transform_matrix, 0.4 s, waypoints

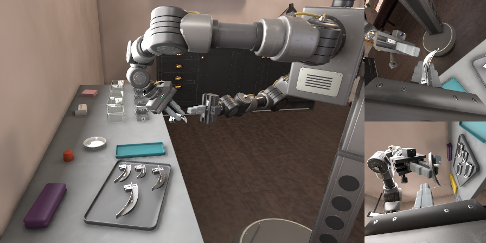R 428 271 182, 28 95 14, -5 16 -99, 0. L 464 297 163, -50 -49 -71, 9 79 -61, 15. Camera -44 1054 553, 50 -76 -41, -83 -56 3
right matrix: 0.959 -0.048 0.279 0.428 -0.269 0.158 0.950 0.271 -0.089 -0.986 0.139 0.182; gripper: 0.000
left matrix: -0.861 0.095 -0.500 0.464 0.373 0.787 -0.492 0.297 0.347 -0.610 -0.712 0.163; gripper: 0.015

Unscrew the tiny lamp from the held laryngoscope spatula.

right matrix: 0.962 -0.056 0.266 0.425 -0.254 0.162 0.954 0.252 -0.096 -0.985 0.141 0.182
left matrix: -0.732 0.391 -0.558 0.497 0.587 0.777 -0.227 0.311 0.345 -0.494 -0.798 0.155; gripper: 0.000
